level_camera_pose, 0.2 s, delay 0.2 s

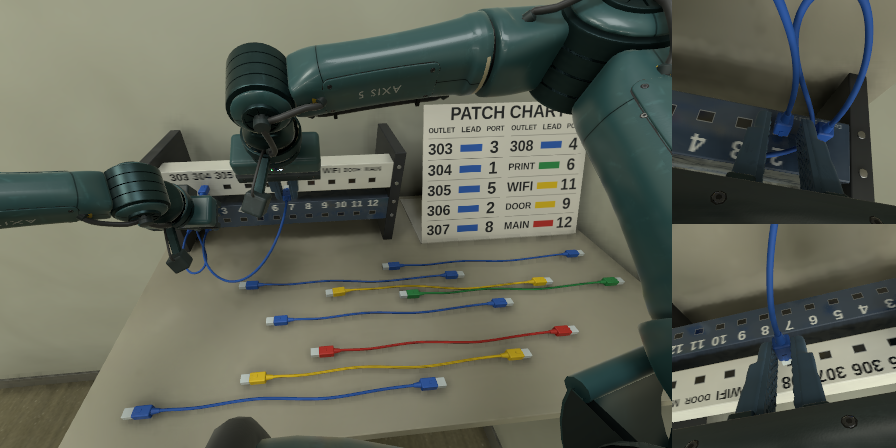R -82 247 392, -5 86 51, -100 0 -9, 13. L -258 349 428, -5 77 64, -100 -1 -7, 23. Base. Head -17 39. Camera 446, 0 63 78, 100 0 0
R480562348495586551400500491013 L435587357495577564400499493023 B500500500 E500500

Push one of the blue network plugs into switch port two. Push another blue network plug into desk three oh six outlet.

R480562348495586551400500491007 L436576348492577564401499488023
